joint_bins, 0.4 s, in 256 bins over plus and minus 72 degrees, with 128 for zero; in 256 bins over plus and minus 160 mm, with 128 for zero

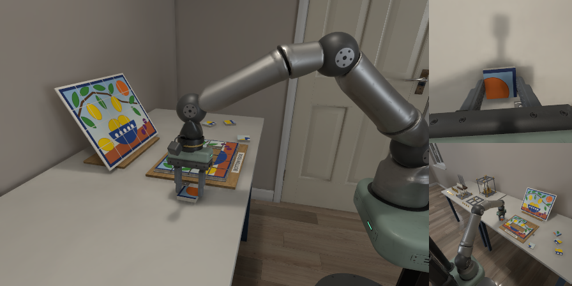R joints -21 45 -5 73 11 61 -76, 641 212 24, 0 10 -99, 100 -4 0, 53. Torso joints 405. Base. Camera 445 789 415, 20 -90 -38, -97 -23 2

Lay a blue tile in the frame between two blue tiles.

131 124 125 124 129 135 136 93 128 128 128 128
